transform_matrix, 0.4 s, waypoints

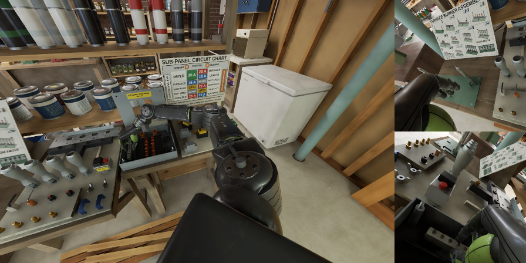R 570 -303 870, 6 19 -98, 70 70 17, 1, tips 16 37 124, 16 61 125, 7 45 62, -10 43 56, -22 42 51. L 574 137 1146, 0 0 -100, -100 0 0, 96, tips 15 12 123, 21 -106 124, 4 -106 125, -13 -107 122, -28 -104 102. Base. Head -61 40. Camera 64 -76 1356, 37 -67 -64, -88 -48 0
right matrix: -0.714 0.698 0.055 0.570 0.694 0.696 0.187 -0.303 0.092 0.172 -0.981 0.870; gripper: 0.001; thumb: 0.016 0.037 0.124; index: 0.016 0.061 0.125; middle: 0.007 0.045 0.062; ring: -0.010 0.043 0.056; little: -0.022 0.042 0.051
left matrix: 0.001 -1.000 -0.002 0.574 -1.000 -0.001 0.000 0.137 0.000 0.002 -1.000 1.146; gripper: 0.096; thumb: 0.015 0.012 0.123; index: 0.021 -0.106 0.124; middle: 0.004 -0.106 0.125; ring: -0.013 -0.107 0.122; little: -0.028 -0.104 0.102
base: 0.000 0.000 0.000
head: -1.066 0.697

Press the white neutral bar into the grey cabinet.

right matrix: -0.712 0.700 0.050 0.570 0.696 0.694 0.187 -0.303 0.096 0.168 -0.981 0.864; gripper: 0.000; thumb: 0.017 0.048 0.120; index: 0.018 0.049 0.122; ring: -0.011 0.042 0.056; little: -0.021 0.042 0.051
